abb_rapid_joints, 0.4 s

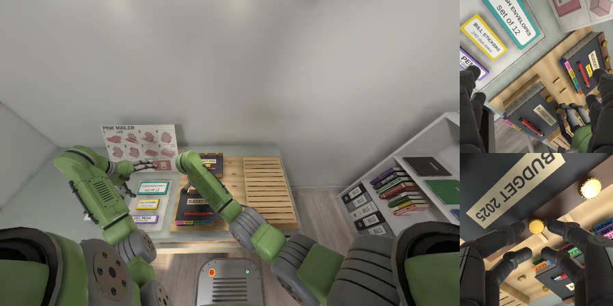R joints -43 20 23 62 126 131 121, 470 134 123, 9 -6 -99, 60 80 0, 25, tips 18 -20 146, 18 21 147, -18 13 144, -18 -13 144. L joints 39 -17 69 71 140 152 -127, 455 383 244, 30 -21 -93, 75 -54 37, 126, tips 18 74 147, 18 -74 147, -18 -74 147, -18 74 147. Torso joints 797. Base. Camera 109 1 839, 63 -1 -77, -1 -100 0
T_ROB_R: MoveAbsJ [-43.4,20.3,22.8,62.1,126.1,130.9,120.7], vmax, fine, tool0;
T_ROB_R: g_MoveTo 24.9;
T_ROB_R: Set_thumb [18.2,-20.3,146.2];
T_ROB_R: Set_index [18.4,20.6,146.6];
T_ROB_R: Set_middle [-18.4,13.1,144.3];
T_ROB_R: Set_ring [-18.4,-13.4,144.2];
T_ROB_L: MoveAbsJ [38.8,-17.4,68.6,71.3,139.6,151.9,-126.9], vmax, fine, tool0;
T_ROB_L: g_MoveTo 126.1;
T_ROB_L: Set_thumb [18.4,74.0,146.6];
T_ROB_L: Set_index [18.4,-74.1,146.5];
T_ROB_L: Set_middle [-18.4,-74.1,146.5];
T_ROB_L: Set_ring [-18.4,74.1,146.5];
Set_torso [797.0];
Set_base [0.0,0.0,0.0];

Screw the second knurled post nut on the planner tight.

T_ROB_R: MoveAbsJ [-42.6,17.1,27.2,61.1,134.5,123.5,70.5], vmax, fine, tool0;
T_ROB_R: g_MoveTo 26.9;
T_ROB_R: Set_thumb [18.2,-21.0,146.1];
T_ROB_R: Set_index [18.4,21.6,146.6];
T_ROB_R: Set_middle [-18.4,21.3,146.0];
T_ROB_R: Set_ring [-18.4,-20.3,146.2];
Set_base [0.1,0.0,0.0];
